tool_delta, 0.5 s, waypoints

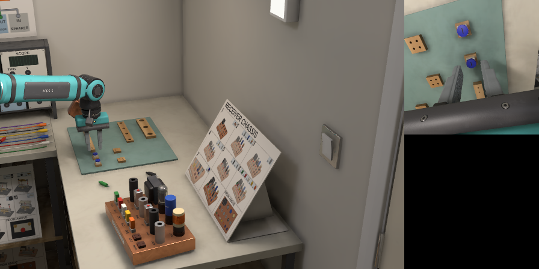R -385 890 1806, 0 100 0, -94 0 -33, 30. Base. Camera 948, 0 42 91, 100 0 0

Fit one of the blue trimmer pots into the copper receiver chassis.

R500500527500500500500 B500500500
